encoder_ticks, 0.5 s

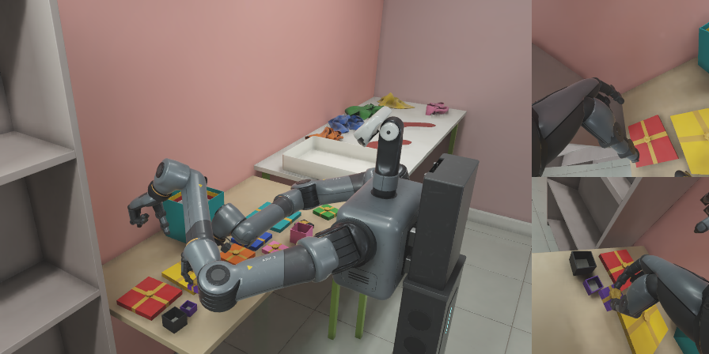R joints 75 4 -70 85 40 -76 61, 501 261 840, -2 -2 -100, 83 55 -2, 9, tips 17 29 123, 25 64 124, 6 44 69, -13 41 62. L joints 53 68 -31 106 57 -89 53, 640 301 992, 0 0 -100, -97 -23 0, 62, tips 14 14 121, 27 -85 126, 6 -44 75, -13 -40 67. Torso joints 518. Base. Camera -288 1114 1698, 49 -77 -42, -84 -54 1
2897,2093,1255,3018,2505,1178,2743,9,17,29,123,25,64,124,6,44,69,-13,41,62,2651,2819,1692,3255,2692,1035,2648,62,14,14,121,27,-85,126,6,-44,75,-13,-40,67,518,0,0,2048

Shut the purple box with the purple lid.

2963,2012,1184,2882,2548,1274,2773,0,18,32,123,25,62,124,6,44,70,-13,41,62,2649,2819,1693,3256,2692,1037,2648,63,14,14,122,27,-86,126,6,-44,75,-13,-40,67,520,0,0,2048
